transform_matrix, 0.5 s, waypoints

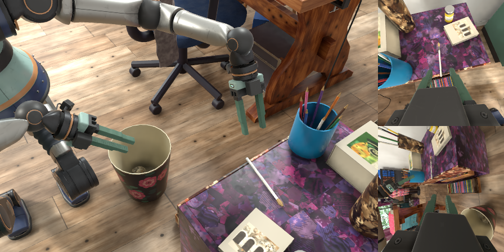R 369 271 170, 34 72 -60, -19 -57 -80, 24. L 500 582 159, 49 -8 -87, -14 -99 1, 44. Camera 899 98 845, -55 38 -75, 57 82 0
right matrix: 0.923 -0.191 0.335 0.369 -0.382 -0.575 0.724 0.271 0.055 -0.796 -0.603 0.170; gripper: 0.024
left matrix: 0.858 -0.144 0.493 0.500 -0.121 -0.989 -0.079 0.582 0.500 0.008 -0.866 0.159; gripper: 0.044

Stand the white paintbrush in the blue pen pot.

right matrix: 0.923 -0.190 0.335 0.369 -0.382 -0.575 0.724 0.271 0.055 -0.796 -0.603 0.089
left matrix: 0.858 -0.145 0.493 0.500 -0.121 -0.989 -0.080 0.582 0.499 0.009 -0.866 0.078
